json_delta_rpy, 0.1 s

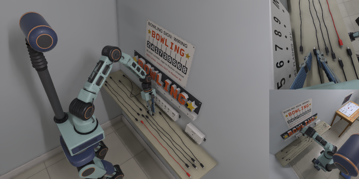R 537 -24 30, 2 -36 -93, -100 -5 0, 22. Base. Camera -145 -784 1205, 41 60 -68, 83 -56 1

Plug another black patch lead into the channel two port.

{}
